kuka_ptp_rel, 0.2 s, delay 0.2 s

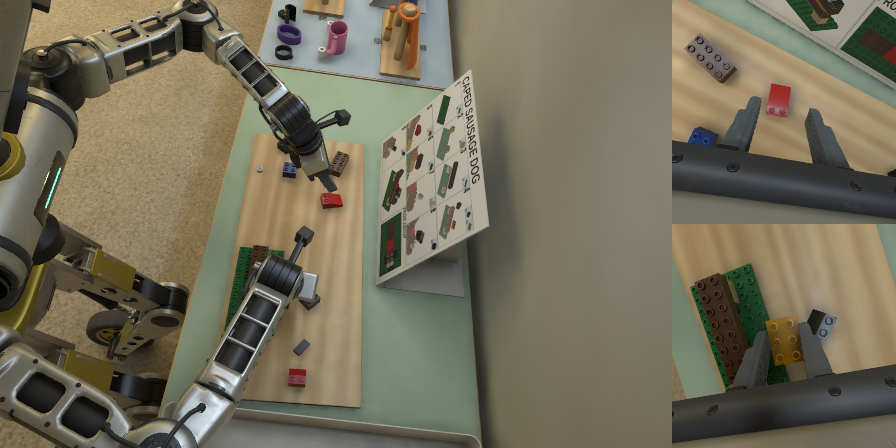R joints 79 31 -89 97 -94 61 -14, 460 -11 79, 8 43 -90, 98 -19 0, 31. L joints 85 49 -91 101 -118 74 66, 540 236 108, 43 7 -90, 17 -99 0, 48. Torso joints 325. Base. Camera 445 -465 947, 10 56 -82, 99 -3 11

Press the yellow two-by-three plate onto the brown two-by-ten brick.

R: PTP_REL {A1 -0.18, A2 -4.28, A3 -0.67, A4 0.89, A5 -2.00, A6 0.13, A7 3.24}
R: GRIP(20.7)
